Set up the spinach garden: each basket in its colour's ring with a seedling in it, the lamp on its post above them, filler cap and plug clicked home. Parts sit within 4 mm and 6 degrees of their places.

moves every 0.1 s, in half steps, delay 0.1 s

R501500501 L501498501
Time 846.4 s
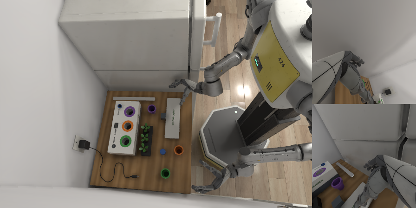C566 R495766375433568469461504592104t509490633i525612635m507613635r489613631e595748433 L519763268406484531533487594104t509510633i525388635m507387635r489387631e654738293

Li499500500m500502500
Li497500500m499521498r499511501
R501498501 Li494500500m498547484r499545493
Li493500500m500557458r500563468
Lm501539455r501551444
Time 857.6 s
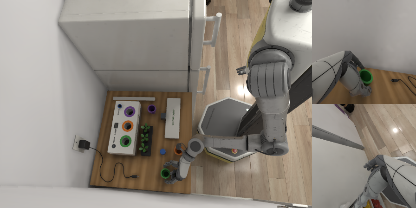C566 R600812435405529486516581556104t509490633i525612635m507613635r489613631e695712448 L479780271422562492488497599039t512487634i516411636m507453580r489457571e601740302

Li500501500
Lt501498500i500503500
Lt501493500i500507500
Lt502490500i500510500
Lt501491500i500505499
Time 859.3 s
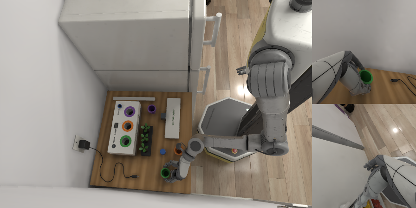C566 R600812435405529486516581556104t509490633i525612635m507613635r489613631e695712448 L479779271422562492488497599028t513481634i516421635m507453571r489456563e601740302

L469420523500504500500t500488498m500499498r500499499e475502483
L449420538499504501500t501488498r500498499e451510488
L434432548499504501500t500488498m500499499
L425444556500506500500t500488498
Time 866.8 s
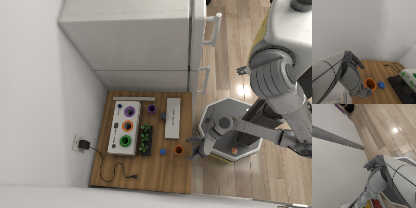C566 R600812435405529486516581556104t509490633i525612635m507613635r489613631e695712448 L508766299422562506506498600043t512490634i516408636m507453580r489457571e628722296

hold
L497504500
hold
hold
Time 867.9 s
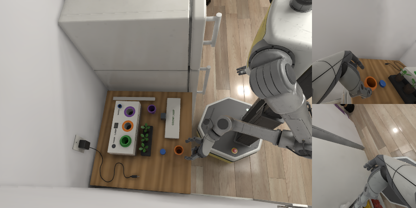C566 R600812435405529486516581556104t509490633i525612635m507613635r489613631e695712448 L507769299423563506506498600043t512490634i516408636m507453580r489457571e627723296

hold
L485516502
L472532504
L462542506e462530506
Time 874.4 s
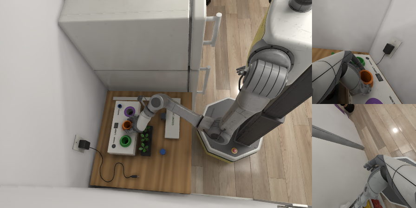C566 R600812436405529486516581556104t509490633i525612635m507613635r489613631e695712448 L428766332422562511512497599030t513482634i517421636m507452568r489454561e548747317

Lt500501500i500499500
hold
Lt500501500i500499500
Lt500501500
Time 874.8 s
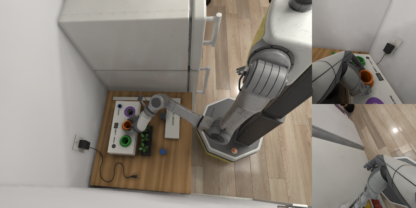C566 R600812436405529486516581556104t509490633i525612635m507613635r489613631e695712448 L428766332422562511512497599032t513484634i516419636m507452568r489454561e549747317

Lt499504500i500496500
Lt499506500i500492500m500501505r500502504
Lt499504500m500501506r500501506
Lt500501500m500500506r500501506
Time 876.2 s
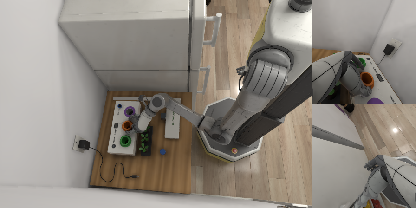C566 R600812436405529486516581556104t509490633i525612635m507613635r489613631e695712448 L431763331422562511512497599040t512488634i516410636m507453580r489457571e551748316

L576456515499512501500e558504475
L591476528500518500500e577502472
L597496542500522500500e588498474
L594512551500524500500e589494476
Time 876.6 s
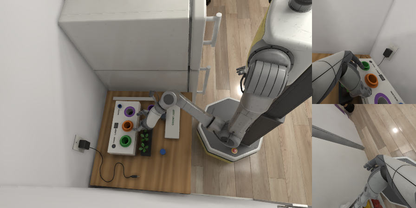C566 R600812436405529486516581556104t509490633i525612635m507613635r489613631e695712448 L445755334423562516519498598043t512489634i516408636m507453580r489457571e562748313

L589528557500526500500e584492476
L579540558500526500500e577490478
L562548556500524500500e559490480
L542550552501520501500e538490485
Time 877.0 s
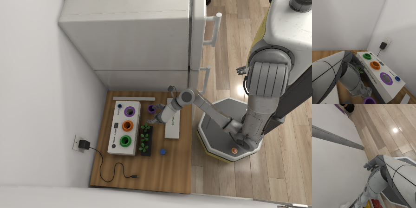C566 R600812436405529486516581556104t509490633i525612635m507613635r489613631e695712448 L464759346427562529535498594043t512489634i516408636m507453580r489457571e579747308

L517544537501514501500
L501532523500510500500
L495518512
L496510504501502499500
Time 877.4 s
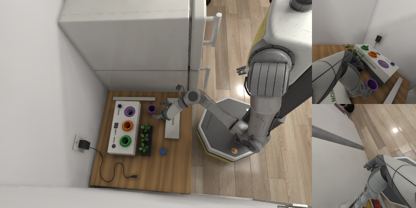C566 R600812436405529486516581556104t509490633i525612635m507613635r489613631e695712448 L469768354430561536545499589043t512489634i516408636m507453580r489457571e583746307

hold
L500500500
hold
hold
hold
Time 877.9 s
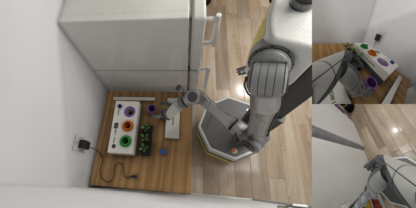C566 R600812436405529486516581556104t509490633i525612635m507613635r489613631e695712448 L469769355431562537546498589043t512489634i516408636m507453580r489457571e583746307

hold
L497500500
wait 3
L486516506
L472532513
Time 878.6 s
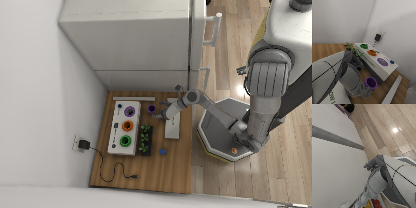C566 R600812436405529486516581556104t509490633i525612635m507613635r489613631e695712448 L468769355431562537546498589043t512489634i516408636m507453580r489457571e583746307

L464542519
L466542520e464508513
L471536517e468506509
L479526511t500496500i500504500m500500499r500500499e478504510
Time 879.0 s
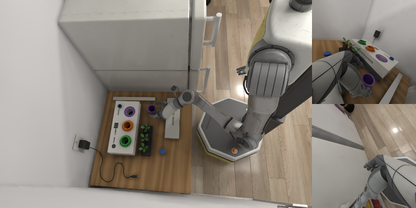C566 R600812436405529486516581556104t509490633i525612635m507613635r489613631e695712448 L462777359430561537546498589043t512489634i516408636m507453580r489457571e577748310

L489512506t500501500i500500499m499500500r500500501
Lt500501500i500499500m500500501r500500501
Lt500496500i500504500m500500499r501500500
Lt500501500i500502500m501500500
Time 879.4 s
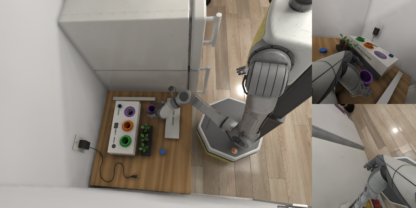C566 R600812436405529486516581556104t509490633i525612635m507613635r489613631e695712448 L459780360431562537546498589042t512489634i516409635m506453580r489457571e574748312

Lt500498500i500505500
Lt501496500i500506500m500500501
Lt501492500i500509500r499500501
Lt502491500i500505500
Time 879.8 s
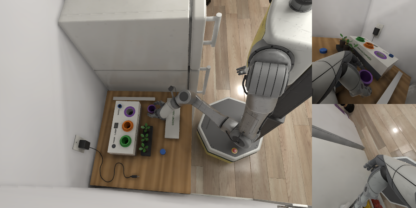C566 R600812436405529486516581556104t509490633i525612635m507613635r489613631e695712448 L459780360431562537546498589036t513486634i516415636m507453580r490457571e574748312

Lt501497500
Lt499500499i500505499m500500499r500500499
Lt500497499i501510498m500500497r500500497
Lt500492499i501512498m500500496
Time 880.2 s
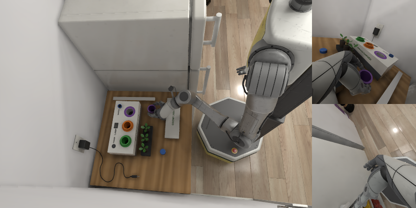C566 R600812436405529486516581556104t509490633i525612635m507613635r489613631e695712448 L459780360431562537546498589030t513482634i516419636m507453580r489457571e574748312

Lt500490499i501509499r500500497
Lt501487499i501510499m500500497r500500497
Lt501487498i501511498m500500497r500500497
Lt501488499i501512498m500500497r500500497
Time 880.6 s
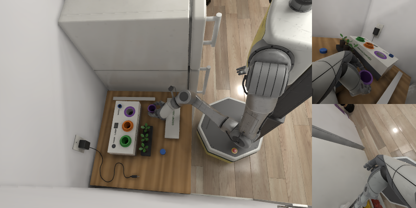C566 R600812436405529486516581556104t509490633i525612635m507613635r489613631e695712448 L459780360431562537546498589028t513482634i517422635m507453576r489457567e574748312

L500496500t501488499m500500497r500499497
L499480499t500489499m500500497r500499497
L499460499t501488498m500500497r500499497
L494432497500498500500t501488498m500500497
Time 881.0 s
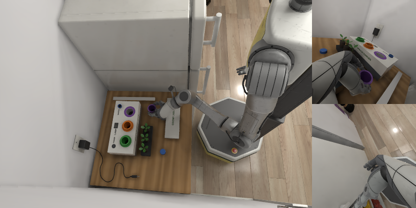C566 R600812436405529486516581556104t509490633i525612635m507613635r489613631e695712448 L459779360431562537546498589028t513482634i516422636m507453572r489456563e574748312

L487412496500494500500t501488498m500499497r500499498e478502507
L473402494500490500500t501488498r500498499e446502503
L459404492500484500500t501488498m500499499e424502509
L441412490500480500500t500488498e415502531
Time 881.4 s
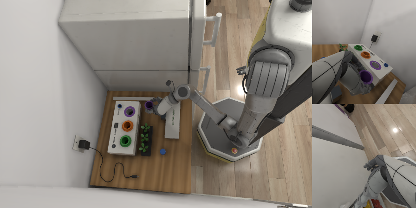C566 R600812436405529486516581556104t509490633i525612635m507613635r489613631e695712448 L456762359429562535542498591029t513482634i516422636m507452568r489454561e569749313

L429422486500476500500t500488499e410500551
L416444483500472500500t500488499e407496558
L413468483500470500500t500488498e403488547
L426506484500474500500t501488498e424486531
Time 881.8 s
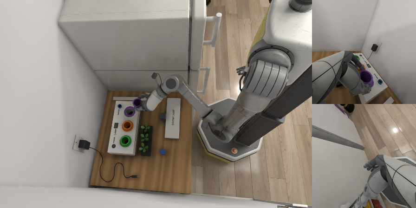C566 R600812436405529486516581556104t509490633i525612635m507613635r489613631e695712448 L442746356425562523527497596029t513482634i516422636m507451568r489453561e551748321

L447538487499480501500t501488498e448486510
L473546491499488501500t500488498e476492500
L491534495500494500500t500488498e493498499
L500520497t500488498
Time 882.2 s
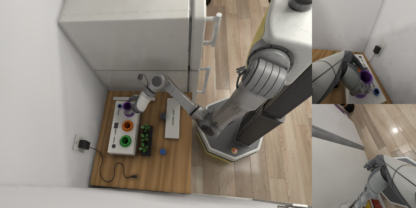C566 R600812436405529486516581556104t509490633i525612635m507613635r489613631e695712448 L430752353422562511513498599029t513482634i516422636m507451568r489453561e539746324

L503510500t500488498
Lt500488499
Lt500488499
Lt500488498
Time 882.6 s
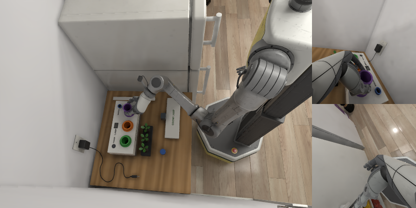C566 R600812436405529486516581556104t509490633i525612635m507613635r489613631e695712448 L430755353422562511512498599029t513482634i516422636m507451568r489453561e539746324

Lt500488498
Lt500488498
Lt500488498
Lt500488498
L503498500t500488498
Lt500488498
Lt500488499
L501498499t500488499
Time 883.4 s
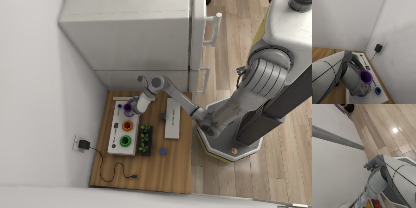C566 R600812436405529486516581556104t509490633i525612635m507613635r489613631e695712448 L430754353422562511512498599029t513482634i516422636m507451568r489453561e540746324

Lt500488498
L501506499t500488498
L500518500500500503500t500488498
L500530500t500488498
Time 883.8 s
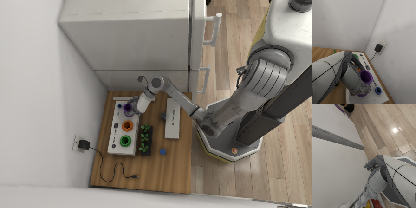C566 R600812436405529486516581556104t509490633i525612635m507613635r489613631e695712448 L430755353422562511512498599029t513482634i516422636m507451568r489453561e540746324

L500536500t500488498
L501538499t500488498
L503532500t500488498
L503524500t500488499e503500494
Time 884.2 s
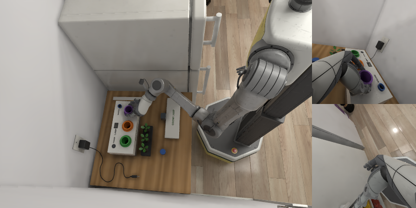C566 R600812436405529486516581556104t509490633i525612635m507613635r489613631e695712448 L429763353421561511512498599029t513482634i516422636m507451568r489453561e541747324

L503518500t500488499
L501510499t500494499i500506499
Lt500500499i500501500
Lt500501500i500499500
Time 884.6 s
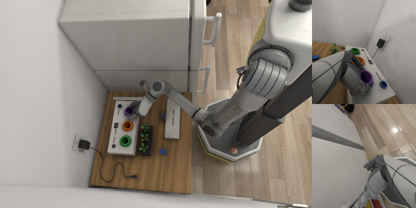C566 R600812436405529486516581556104t509490633i525612635m507613635r489613631e695712448 L429766353421561511512498599029t513482634i516422636m507451568r489453561e542747324

hold
Lt500501500i500499500
Li500499500
Lt499504500i500495500m500500501
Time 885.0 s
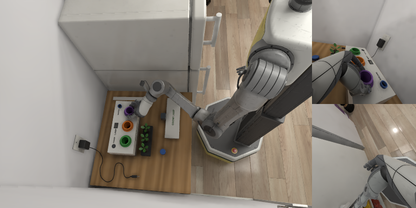C566 R600812436405529486516581556104t509490633i525612635m507613635r489613631e695712448 L430766353421561511512498599032t513484634i516420636m507451568r489453561e542747324

Lt499506500i500491500m500501506r500502505
Lt499504500m500502508r500503507
Lt500501500m500501508r500503507
Lt500499500m500500506r500501505
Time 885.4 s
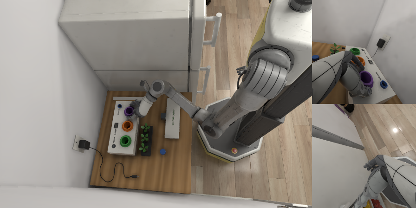C566 R600812436405529486516581556104t509490633i525612635m507613635r489613631e695712448 L430766353421561511512498599040t512489634i516411636m507453575r489456566e542747324

Lr500500503
Lm500500502r500500502
hold
Lm500500501
Lr500500501
hold
L507490498
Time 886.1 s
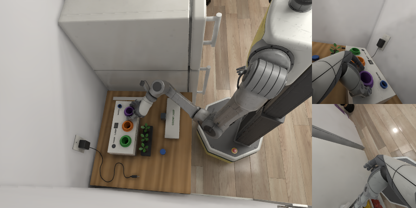C566 R600812436405529486516581556104t509490633i525612635m507613635r489613631e695712448 L430766353421561511512498599040t512488634i516411636m507453580r489457571e542747324

L520474496
L536456493500498500500t500499500i500503500
L552442488500496500500t501497500i500504500
L568444473501490499500i500504500e539506487
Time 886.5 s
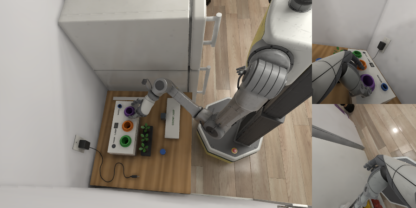C566 R600812436405529486516581556104t509490633i525612635m507613635r489613631e695712448 L435760352422561510511498599039t512487634i516412636m507453580r489457572e544747323

L583462454500484497500i500503500e553508480
L590482436500480494500t500498500e565508478
L590500430500478494500t500498500e573506479
L588512426500478494500t500501500i500501500e574502478
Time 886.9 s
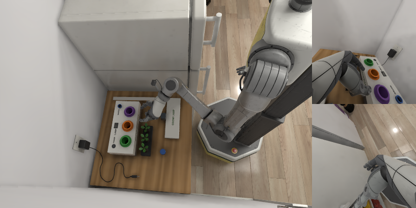C566 R600812436405529486516581556104t509490633i525612635m507613635r489613631e695712448 L452753342423563502500497600034t513484634i516416636m507453580r489457572e555749320

L584520425501478493500t500497500i500506499m500500499r500500499e575500477
L581528422501476493500t500499500i500500499m499500500r500499500e575498477
L577534421498476493500t500498500i500498500m500500501e574494478
L571542421498476493500m500500501e570490480
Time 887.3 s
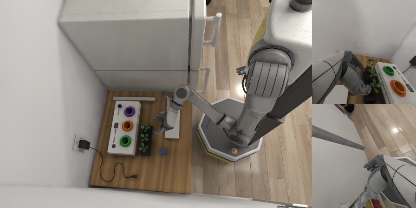C566 R600812436405529486516581556104t509490633i525612635m507613635r489613631e695712448 L469758326426567491485496599031t513483634i516418635m506453580r489456571e571749315

L567548420501476493500e564488480
L554554425501478493500r500501500e553490483
L536558433498480493500e535492488
L517554451500484494500e515496495
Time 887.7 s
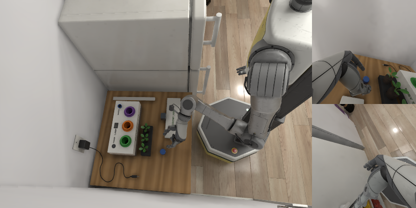C566 R600812435405529486516581556104t509490633i525612635m507613635r489613631e695712448 L482769309432570480469497595032t513482634i516416635m507453581r489457572e585747310

L500542470501490496500
L494528486
L494512495499498499500
L499504499
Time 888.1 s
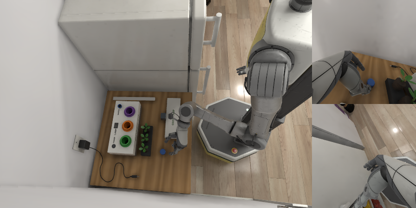C566 R600812435405529486516581556104t509490633i525612635m507613635r489613631e695712448 L483777303434572476464498593032t513482634i516416635m507453581r489457572e586746310

hold
L500500500
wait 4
L497500500
hold
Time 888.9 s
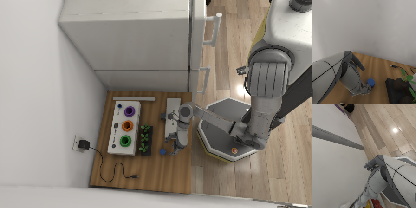C566 R600812435405529486516581556104t509490633i525612635m507613635r489613631e695712448 L483777303435572476463498593032t513482634i516416635m507453581r489457572e586746310

hold
L499500501
hold
L497504500
L490518496
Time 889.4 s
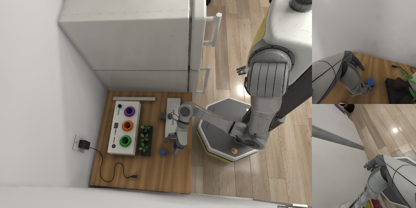C566 R600812435405529486516581556104t509490633i525612635m507613635r489613631e695712448 L483777303435572476463498593032t513482634i516416635m507453581r489457572e585747310

L480534492
L473544489501500499500
L471546487t500499500i500502500e471502496
L474538490t500497500i500503500m500500499e476502494
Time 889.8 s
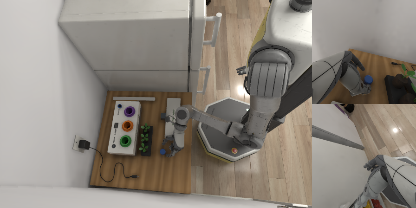C566 R600812435405529486516581556104t509490633i525612635m507613635r489613631e695712448 L478784302435572476463498593032t513482634i516416635m507453581r489457572e583747311

L481528494t501492499i501509499m500500497r500499498e481502497
L491514498t500499500i500501500m500500499r500499500
Lm500500501
Lr500500501
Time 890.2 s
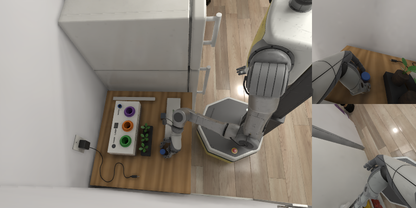C566 R600812436405529486516581556104t509490633i525612635m507613635r489613631e695712448 L475789301435572476463498593025t514477634i517421635m507453579r489456571e579747310

Lt500501501i500502500
Lt501497501i500506500
Lt501494500i500509500
hold
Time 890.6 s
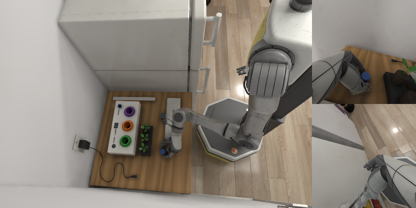C566 R600812436405529486516581556104t509490633i525612635m507613635r489613631e695712448 L475789301435572476463498593023t514477634i517423636m507453580r489456571e579747310

Lt501495500i500505500
Lt501496500i500504500
L500502497t501495500
Lt500494498i500506498m500500499r500500499
Lt501487497i501512496m500500497r500500497
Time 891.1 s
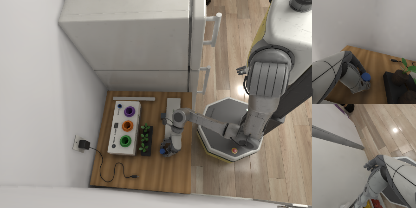C566 R600812436405529486516581556104t509490633i525612635m507613635r489613631e695712448 L475789301435572476463498593017t515474635i517429636m507453580r489456571e579747310

Lt501482495i502517495m500500496r500500497
Lt501482495i502515495r500500497
Lt501482496m500500497r500500497
Lt501482496m500500497r500500497
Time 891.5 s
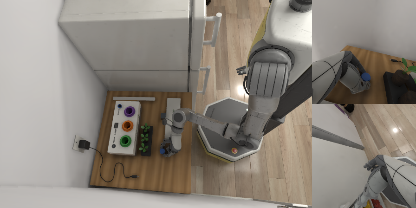C566 R600812436405529486516581556104t509490633i525612635m507613635r489613631e695712448 L475789300435572476463498593015t515473634i516431635m507453576r489456568e579747310

Lt501482496m500500497r500499497
Lt501482496m500500497r500499497
L500498500t501482496m500500497r500499497
L500480500t501482496i503515496m500500497r500499497
